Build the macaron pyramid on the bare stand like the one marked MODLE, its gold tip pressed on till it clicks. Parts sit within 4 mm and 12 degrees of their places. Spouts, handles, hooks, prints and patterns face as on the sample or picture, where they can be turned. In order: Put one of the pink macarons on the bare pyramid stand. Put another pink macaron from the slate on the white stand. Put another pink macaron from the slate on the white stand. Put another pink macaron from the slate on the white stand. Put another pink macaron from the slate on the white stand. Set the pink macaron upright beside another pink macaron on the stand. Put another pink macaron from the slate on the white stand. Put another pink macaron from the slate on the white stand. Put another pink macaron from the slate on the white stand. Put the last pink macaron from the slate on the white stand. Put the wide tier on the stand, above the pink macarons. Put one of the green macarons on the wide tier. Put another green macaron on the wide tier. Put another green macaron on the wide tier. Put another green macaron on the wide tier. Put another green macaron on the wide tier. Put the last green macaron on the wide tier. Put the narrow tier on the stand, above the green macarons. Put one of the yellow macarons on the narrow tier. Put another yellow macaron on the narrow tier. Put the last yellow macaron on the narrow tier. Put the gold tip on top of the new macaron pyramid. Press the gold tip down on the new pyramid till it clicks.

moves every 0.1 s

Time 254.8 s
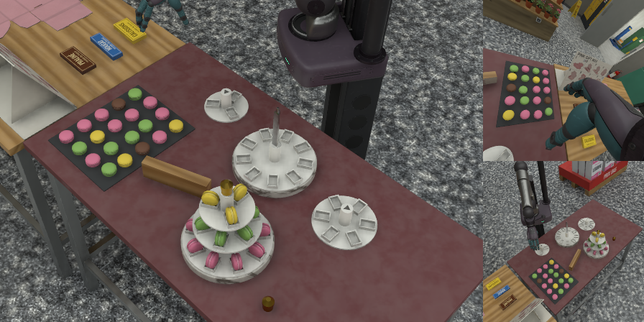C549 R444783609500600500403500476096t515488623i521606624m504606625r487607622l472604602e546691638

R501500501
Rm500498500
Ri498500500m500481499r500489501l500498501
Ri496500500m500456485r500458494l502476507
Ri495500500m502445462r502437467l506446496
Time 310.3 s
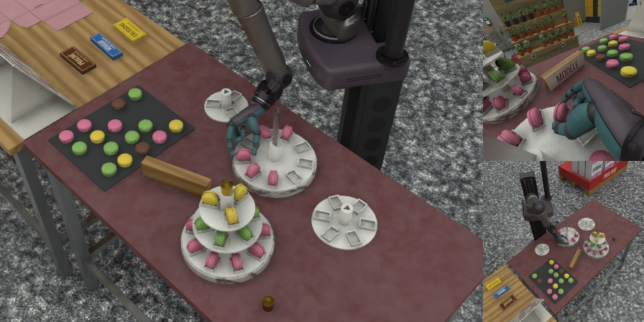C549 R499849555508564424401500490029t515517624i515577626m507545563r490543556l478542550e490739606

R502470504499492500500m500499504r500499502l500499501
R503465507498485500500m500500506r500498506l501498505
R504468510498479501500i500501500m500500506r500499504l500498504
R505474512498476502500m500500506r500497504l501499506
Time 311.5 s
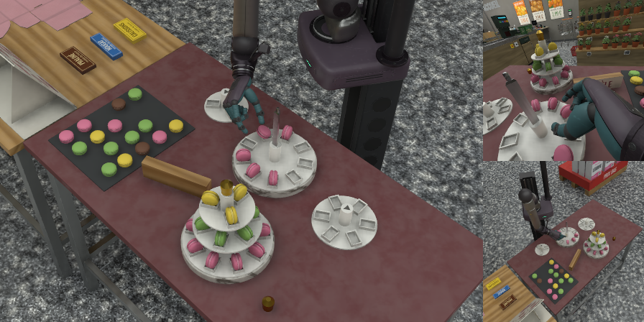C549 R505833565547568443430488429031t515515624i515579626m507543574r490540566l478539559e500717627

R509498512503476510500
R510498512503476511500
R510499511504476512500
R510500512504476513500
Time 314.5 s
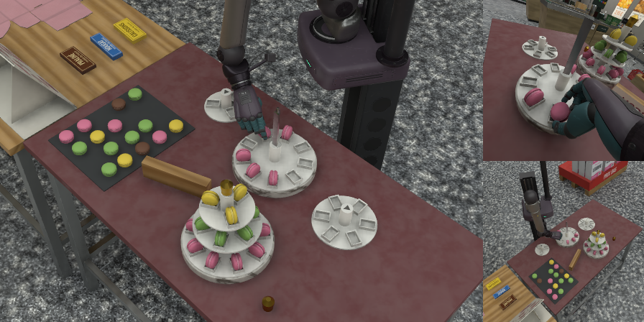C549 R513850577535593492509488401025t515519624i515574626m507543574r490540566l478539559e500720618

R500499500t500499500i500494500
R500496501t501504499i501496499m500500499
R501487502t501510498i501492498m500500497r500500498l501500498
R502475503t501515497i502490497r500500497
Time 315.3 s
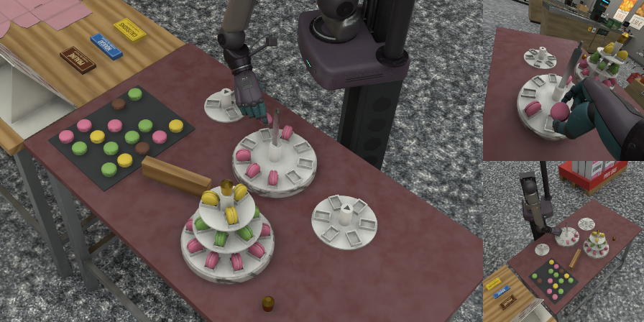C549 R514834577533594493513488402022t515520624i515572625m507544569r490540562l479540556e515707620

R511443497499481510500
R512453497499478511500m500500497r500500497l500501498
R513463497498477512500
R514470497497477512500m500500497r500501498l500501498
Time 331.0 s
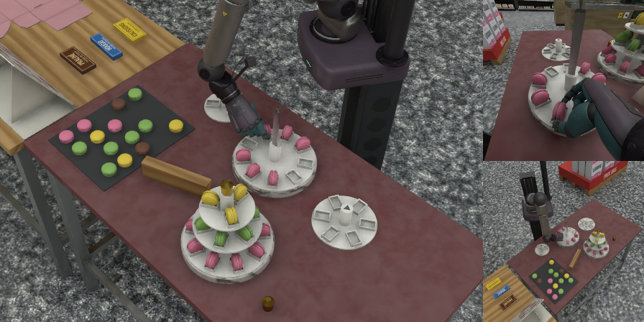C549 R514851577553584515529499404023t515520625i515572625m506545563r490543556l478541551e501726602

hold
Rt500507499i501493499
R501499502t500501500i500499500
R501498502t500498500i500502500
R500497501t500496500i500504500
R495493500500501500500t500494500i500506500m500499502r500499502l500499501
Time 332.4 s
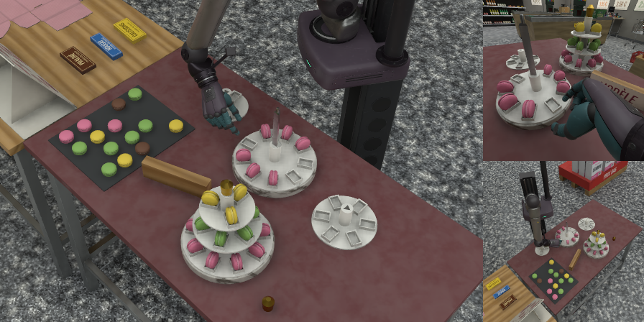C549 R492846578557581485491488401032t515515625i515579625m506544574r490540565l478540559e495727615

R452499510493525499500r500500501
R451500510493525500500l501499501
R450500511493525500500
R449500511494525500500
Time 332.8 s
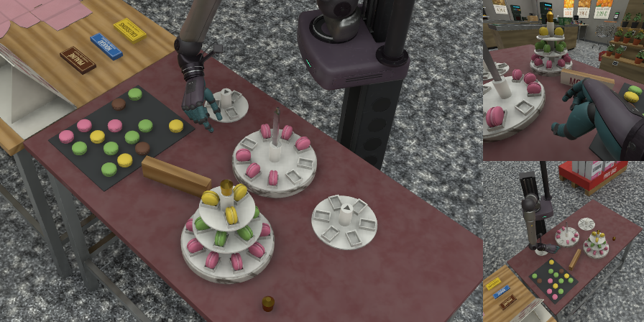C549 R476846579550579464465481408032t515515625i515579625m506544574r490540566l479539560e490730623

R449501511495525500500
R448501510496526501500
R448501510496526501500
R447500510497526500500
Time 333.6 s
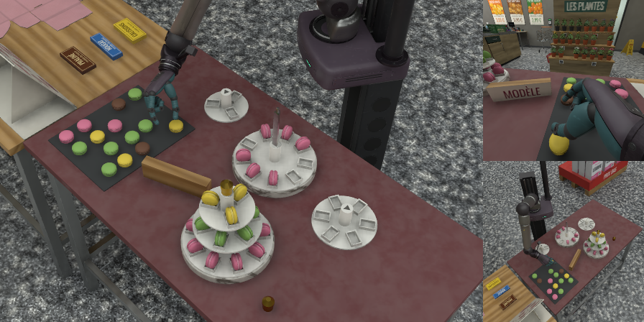C549 R441846583523575438421476443032t515515625i515579625m506544574r490540566l479539560e486736633

R447500509499526498500
R448501508499526497500
R448501508499526497500
R449501508499526496500
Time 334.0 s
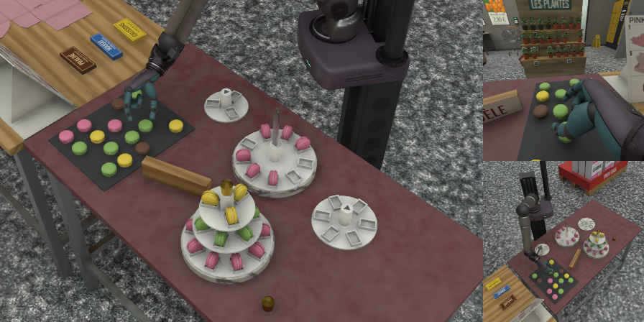C549 R423847585507574433408479468032t515515625i515579625m506544574r490540566l479539560e484739634

R450501508499526495500
R452501507499525495500
R453501507499525494500
R455502506498525494500
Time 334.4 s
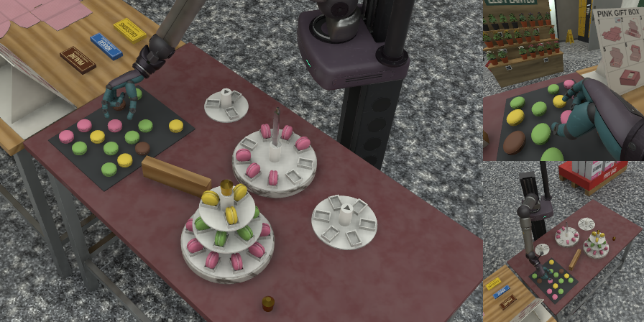C549 R408847587494573432402484491032t515515625i515579625m506544574r490540566l479539560e483741632

R456502506498525494500
R458502505497525493500
R460502505497525493500
R463503505496525493500
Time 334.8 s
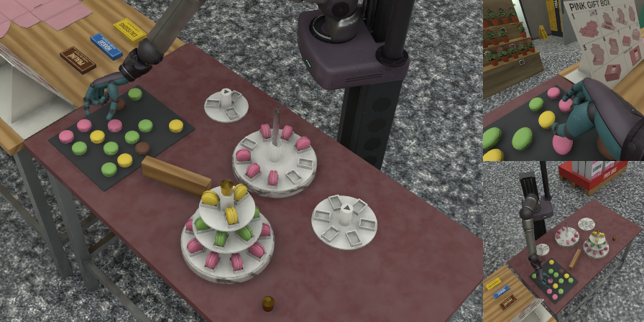C549 R392848588480572434403493522032t515515625i515579625m506544574r490540566l479539560e482745628

R467505505496524494500
R473507504496519495500
R480507503497514497500
R489506502498509498500
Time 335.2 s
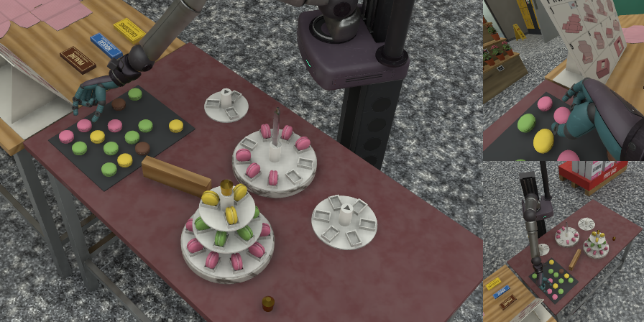C549 R383851589471571436409500542032t515515625i515579625m506544574r490540566l479539560e481749622

hold
hold
hold
hold
hold
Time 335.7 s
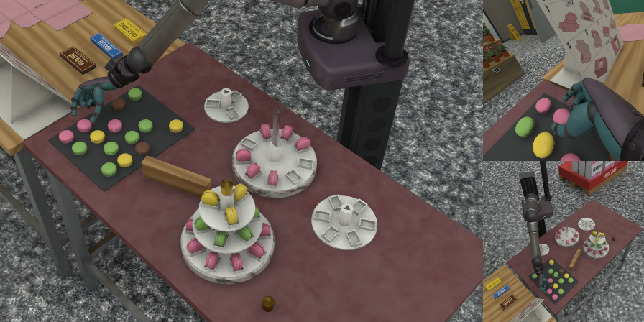C549 R382851589469571436410501544032t515515625i515579625m506544574r490540566l479539560e481750620

R501508500
R500516500501500501500
R500522500
R500521500
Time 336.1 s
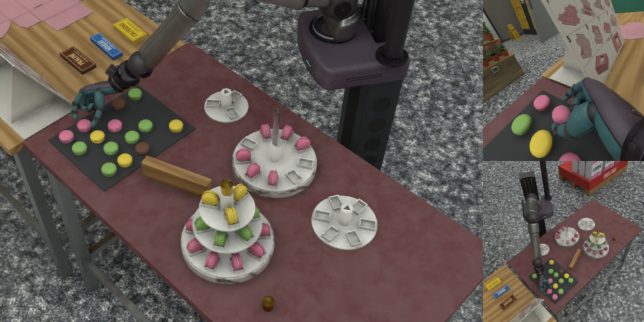C549 R382856589469571437410500544032t515515625i515579625m506544574r490540566l479539560e480754618

R501515501
hold
hold
hold
hold
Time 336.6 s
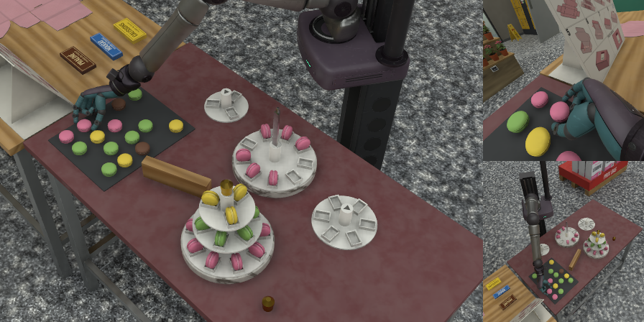C549 R382859589469571437410499544032t515515625i515579625m506544574r490540566l479539560e480757617

Rt500505500i500495500
R500499501
Rt500505500i500495500
Rt500505500i500495500
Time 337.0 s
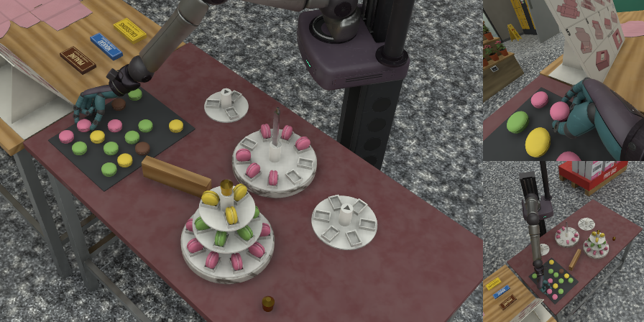C549 R381859589469571437410499544025t515519625i515575625m506544574r490540566l479539560e480757617

R501498501i500495500
R501496501t501503499i501497499
R503489500500500501500t500507498i501493498m500500498r500500498l500500498
R506481499500499503500t501512498i502488498m500500497r500500497
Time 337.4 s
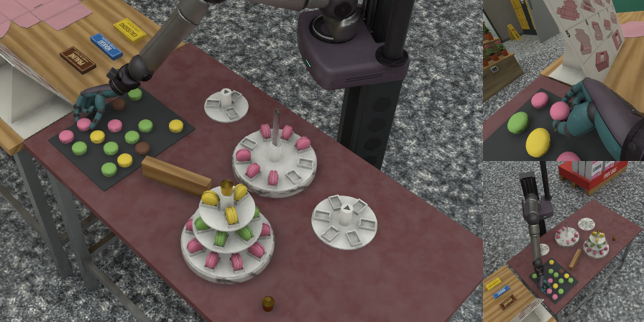C549 R382858589468571437410499544023t515521624i515573625m507544573r490540565l479539559e480756618

R514475497500499509500t501512498m500500497r500500497l501500497
R523474495501499515500t501512498i501488498m500500497r500500497
R533476493505501520500m500500497r500500497l501501497e520486448
R540480492508505521500m500500497r500500497e526491437
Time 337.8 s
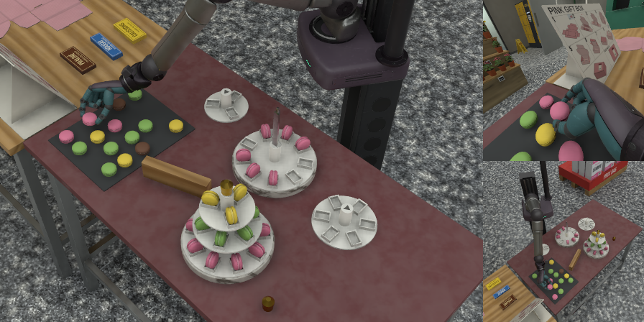C549 R389850587458566438411484543022t515521624i515572625m507544569r490540561l479540555e484750609

R544483491512509519500m500500497r500500497l500500498
R546486491515513515500m500500497r500500497l500500498
R545488491518516510500
R545490490519517505500m500500497r500501498l500501498
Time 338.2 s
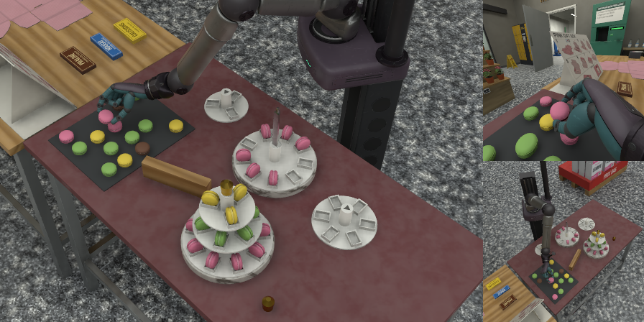C549 R402846585440567456422463550022t515521624i515572625m507544565r490540558l479540553e495748588

R543492490520517501500
R542493489520516497500
R540494489520516493500m500501499r499501499l500501499
R539495489519515490500
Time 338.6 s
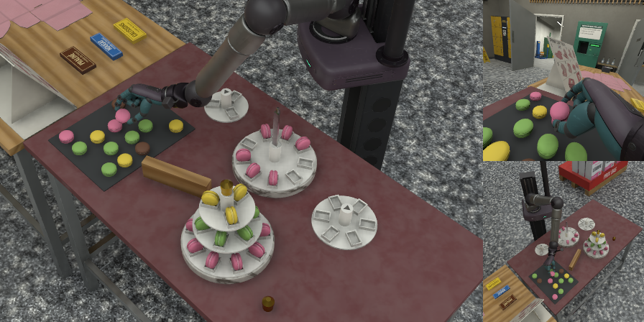C549 R415844583436575483430453554022t515521624i515572625m507544563r490541557l478541551e511745573

R537496488518514488500
R536498488518513486500r500501499
R535498488517512484500
R535499489517511482500
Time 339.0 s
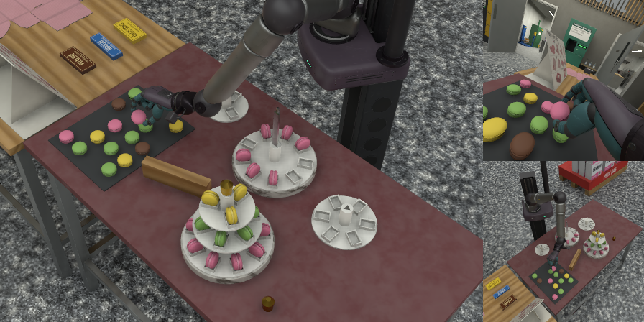C549 R426843581446584507432451554023t515521624i515572625m507545563r490542556l478541551e522741568

R534499489516510481500
R534499490515509480500
R533498490514508479500
R533498491514508478500
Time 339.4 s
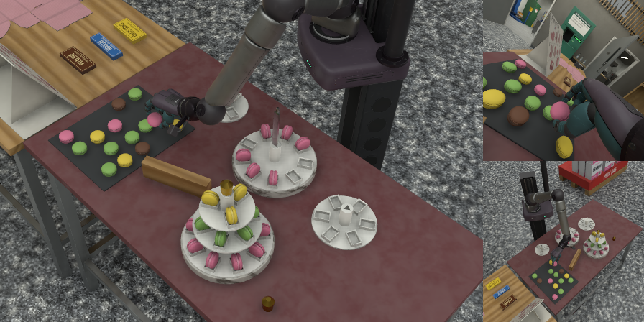C549 R437843579466590527428456554023t515521624i515572625m507545563r490542556l478541551e522735571

R532498492514507477500
R532499492513506477500
R532499492512505477500
R533499492511505477500
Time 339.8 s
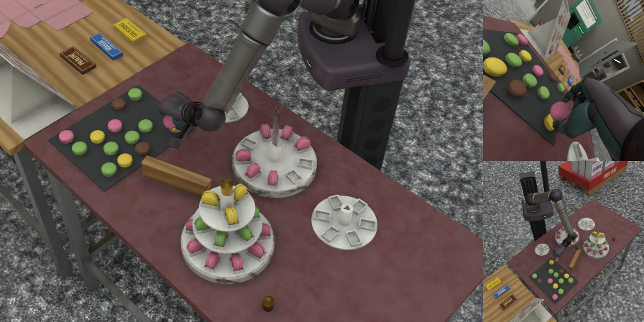C549 R448843577490590542422467553023t515521624i515572625m507545563r490542556l478541551e519733575

R534499492511505476500e493504503
R535500492510504476500e493506501
R537500491509504475500e493507500
R539500491508503475500
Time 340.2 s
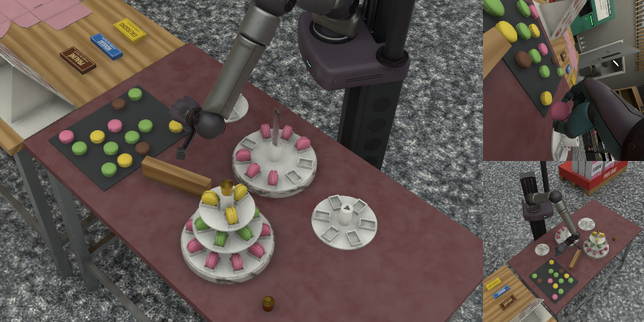C549 R461842574515584553418481554023t515521624i515572625m507545563r490542556l478541551e517734576

R545501490508503475500
R551502490507502476500
R560502488505502481500
R566502487503501487500e513498491
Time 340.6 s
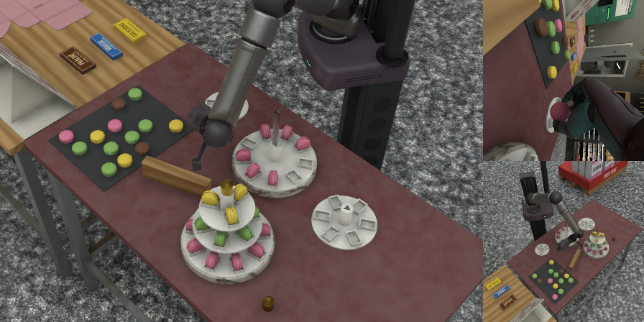C549 R478843571535573558416497555023t515521624i515572625m507545563r490542556l478541551e516736575

R568502487502501493500e520494489
R566504488e522495487
R554506491e518498489
R540508494e513502490
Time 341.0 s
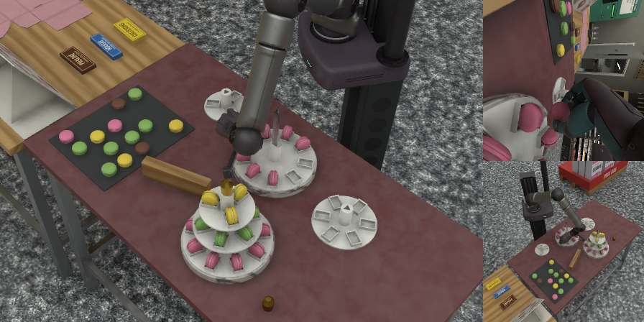C549 R498844568538571559416499555023t515521624i515572625m507545563r490542556l478541551e522734572

R523507497
hold
hold
R502500501
hold
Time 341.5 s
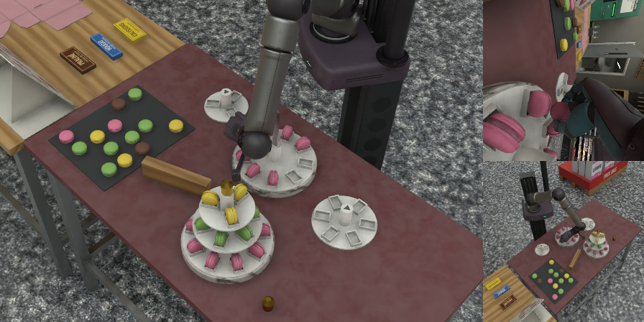C549 R502846567539571559417500555023t515521624i515572625m507545563r490542556l478541551e524734570

hold
R500505501500500499500
R500510500
R500514500
R500513500
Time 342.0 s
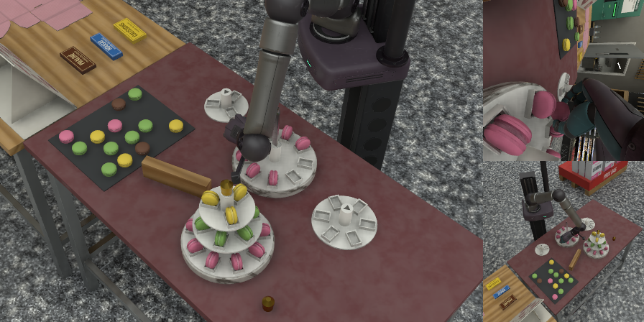C549 R502849567539570559417500555023t515521624i515572625m507545563r490542556l478541551e523737570

R500509501499500500500
hold
hold
R501500501
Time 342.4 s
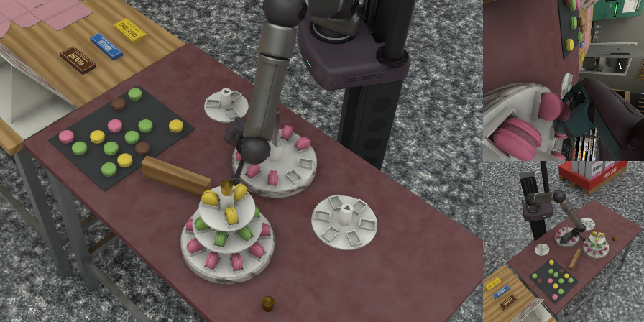C549 R502851567540570559417501555023t515521624i515572625m507545563r490542556l478541551e522738569

hold
hold
R501499501t500506499i501494499
R501498501t500499500i501500500
Rt500498500i500502500
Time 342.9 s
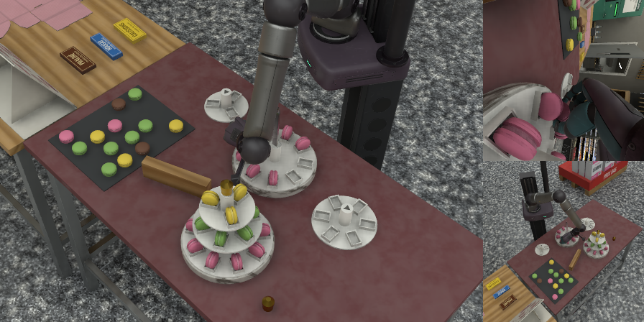C549 R502851567540570559417501555024t515520624i515573625m507545563r490542556l478541551e522738569

R500496501t500496500i500504500
R499489501t500495500i499505500m500499503r500499502l500499501
R496481502500498500500i500504500m500499506r500497503l501497503
R485474503500494500500m500500506r500499506l500498505
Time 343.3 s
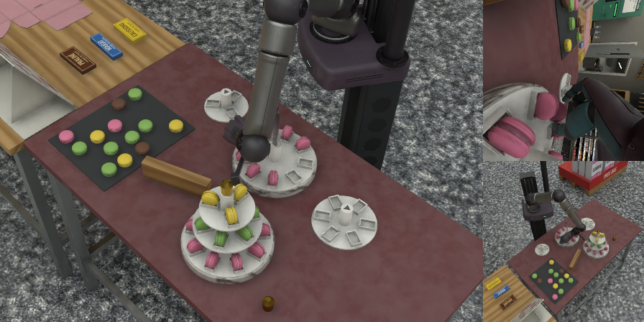C549 R501848567539571559416501555031t515515624i514578625m507544566r490541558l478540552e523736570

R472470503501488500500m500500506r500500504e505482510
R456471504501483500500m500500505r500499503l500500502e502484510
R445475505501479500500m500500504r500500502l501500502e499488510
R437481506501477500500r500500502e493492511
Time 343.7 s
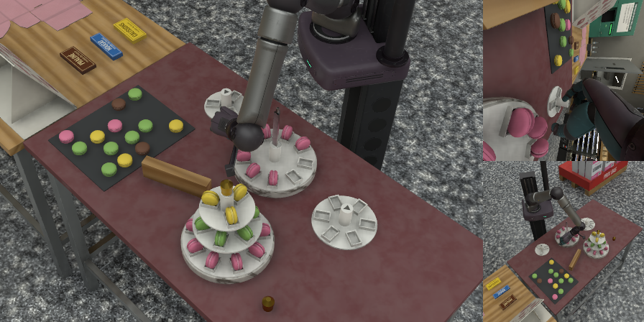C549 R489840568530570565409501541032t515514624i515579625m507544573r490540563l478539556e523731574

R433486507502477500500r500500502l501500502e490496510
R431489507502477500500m500500501r500500502l500500502e488499510
R430492507501477500500r500500502e486501510
R430494508501478500500e485503510
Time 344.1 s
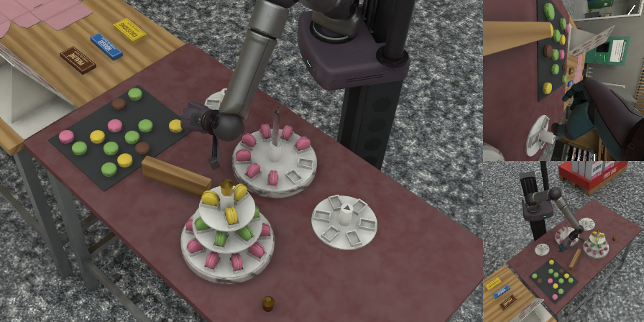C549 R467836569513568572401501517032t515514624i515579625m507544574r490540565l479539559e519730577

R429495508501478501500
R429497508501478501500
R430498508501478501500
R430499508501479501500
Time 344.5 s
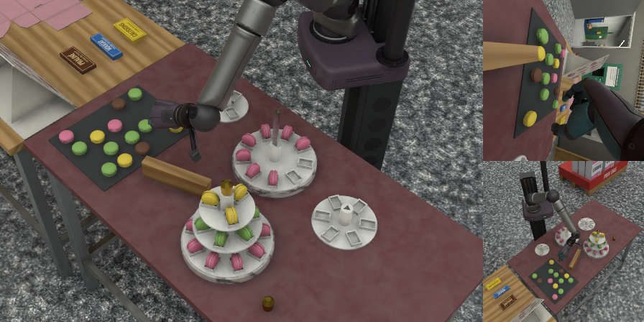C549 R443835571496567574400501493032t515514624i515579625m507544574r490540566l478539559e513731581

R430500508501479501500e479512511
R430502508500479501500e478514512
R429503508500478501500e477516513
R429503509500478501500e475518515
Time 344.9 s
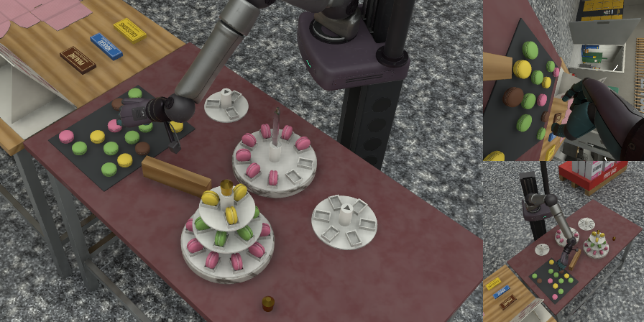C549 R420835572479566572404500471032t515514624i515579625m507544574r490540566l478539559e506735584

R430505509500478501500e473521516
R430506509501478501500e472525517
R430509510501477501500
R431513510500476501500
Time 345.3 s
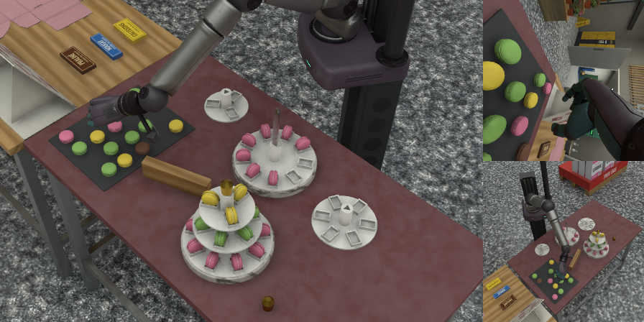C549 R396837573462565566414501449032t515514624i515579625m507544574r490540566l478539559e497743589

R433517510500476501500
R442523508500477501500
R453529507500480502500
R469532505499486501500
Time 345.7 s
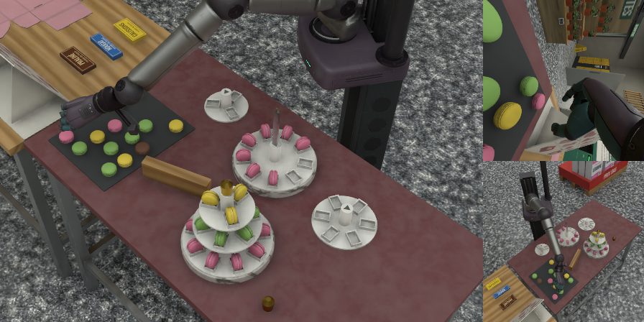C549 R376843575447564555429501430032t515514624i515579625m507544574r490540566l478539559e488755597

R482530503499492501500
R492522501
hold
hold
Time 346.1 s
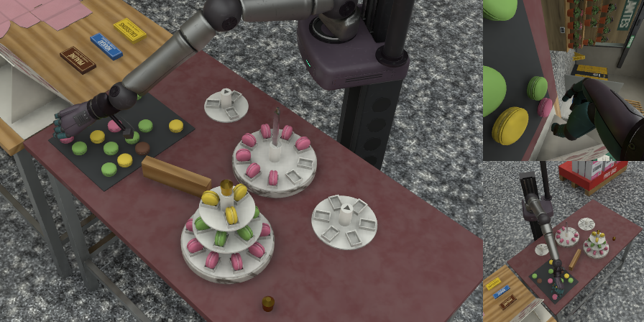C549 R371851575443564551434500425032t515514624i515579625m507544574r490540566l478539559e485764598

hold
hold
R501508502500499500500
R501516502
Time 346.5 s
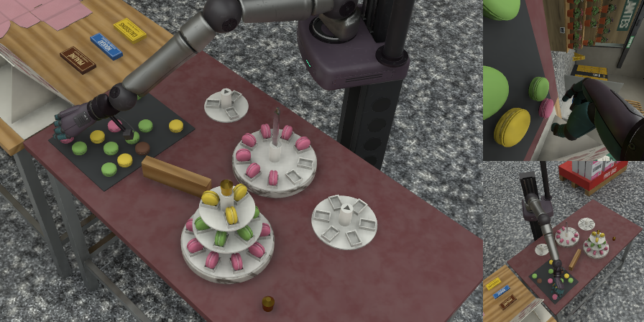C549 R371852575442564551434500425032t515514624i515579625m507544574r490540566l478539559e485765598

R501522502
R502522502
R502515501
R502508501
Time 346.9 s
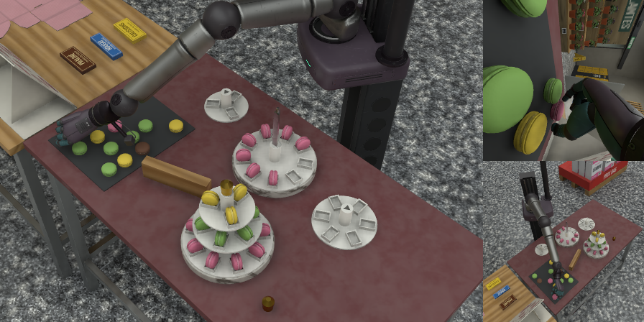C549 R371859575442564550434500424032t515514624i515579625m507544574r490540566l478539559e484770598

hold
hold
hold
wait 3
R502499502
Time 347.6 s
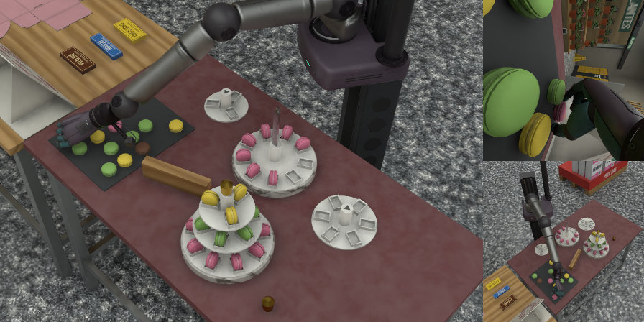C549 R371859575442564550434500424032t515514624i515579625m507544574r490540566l478539559e484771597

hold
hold
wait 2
R501499501t500505500i500495500
hold
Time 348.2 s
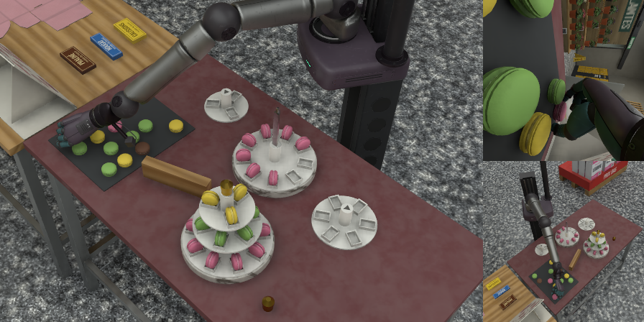C549 R371859575442564550434500424031t515515624i515578625m507544574r490540566l478539559e484771597

R500499501t500505500i500495500
Rt500504500i500495500
R501498501t500504500i500495500
R502495501t500501500i500498500
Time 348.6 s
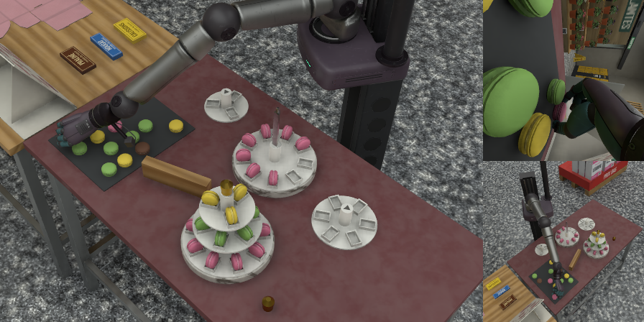C549 R371859575442564550435500424024t515519625i515573626m507544574r490540566l478539559e484771598

R502487501t501506499i501494499m500500499r500500499
R503475500499500500500t501511498i502490498m500500497r500500497l501500497
R503460496t501512497i502488497
R504447490498502500500t501513497i501487497m500500497r500500497e507462501
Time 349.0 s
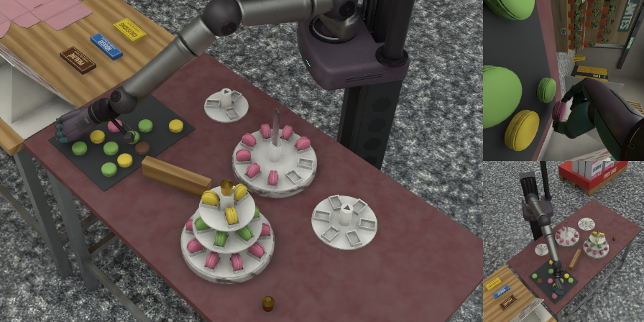C549 R371853575442565550434500424023t515520624i516572625m507544572r490540563l479539557e485766598

R508439482495504500500m500500497r500500497l501501497
R513436475491507500500m500500497
R521439469487510500500m500500497r500500497
R528444466483513500500m500500497r500500497l500500498
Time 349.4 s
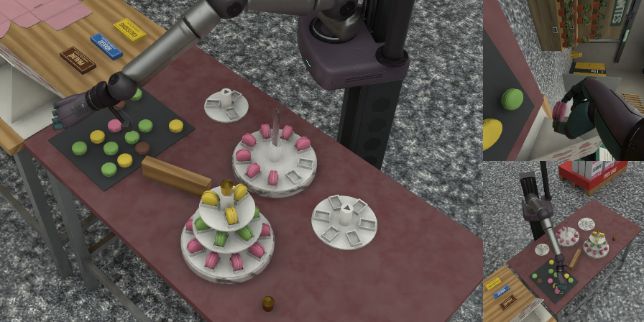C549 R374834567445568548430494429022t515520624i515571625m507544568r490540560l479540554e488751598

R535452464481514501500
R540458463480515502500m500500497r500501498l500501498
R545464465480515503500
R549469467480515503500e536466478
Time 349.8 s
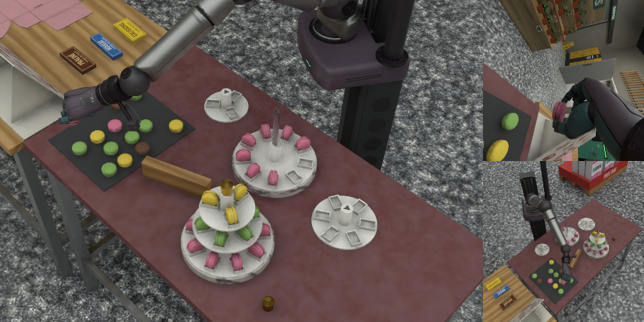C549 R387820555451577541420479444022t515520624i515571625m507544565r491541558l479541552e497738593

R554474468479515504500m500501498r499501499l500501499e539467478
R558477469480515504500e540470479
R562480471480515505500
R565482472480514505500t500513498r500502499
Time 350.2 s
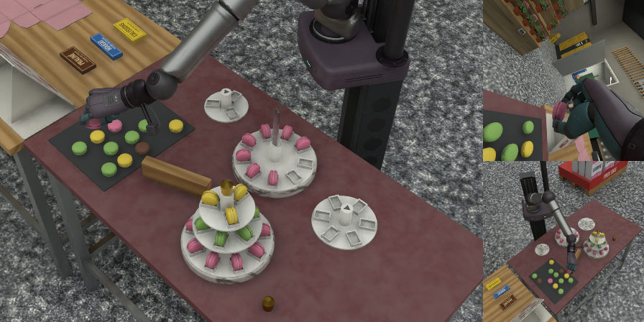C549 R405813545454584530414465464023t515520624i515571625m507545563r490541557l478542551e510728587

R567485474481514505500
R568487475482513505500
R570490477483513504500
R571491479484513503500
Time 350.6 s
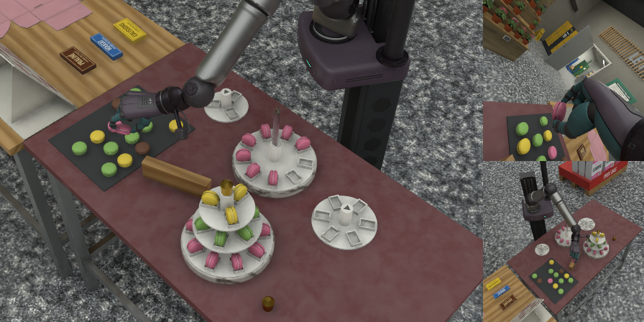C549 R426809537453586519412456485023t515520624i515571625m507545563r490543556l478542551e523720584

R571493481484513502500
R572496482484513502500e533487493
R573498484484512501500e532489493
R573499486485512500500e531490494
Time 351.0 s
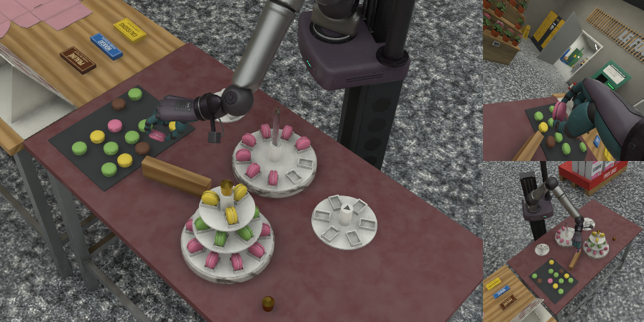C549 R449808531453588509412453505023t515520624i515571625m507545563r490543556l478542551e534715582

R573501489485512499500
R574503490484513498500
R574505493483513498500
R574506494482514498500
